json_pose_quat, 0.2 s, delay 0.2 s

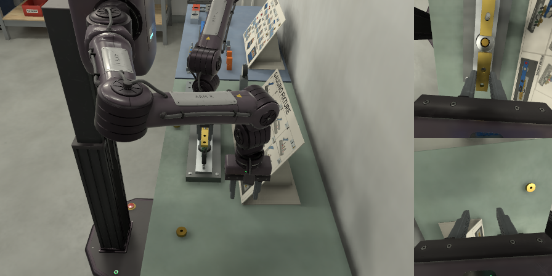R 413 -393 1043, 0 0 -100, -100 0 0, 50. L 303 -109 1002, 0 6 -100, 100 -1 0, 24. Base. Camera 308 -1025 1754, 0 77 -64, 100 2 3
{"right": {"position": [0.413, -0.393, 1.043], "rotation": [0.002, -0.707, 0.707, 0.001], "gripper": 0.050}, "left": {"position": [0.303, -0.109, 1.002], "rotation": [0.022, -0.709, -0.705, -0.023], "gripper": 0.024}, "base": [0.000, 0.000, 0.000]}

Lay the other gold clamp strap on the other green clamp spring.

{"left": {"position": [0.306, -0.108, 1.001], "gripper": 0.000}}
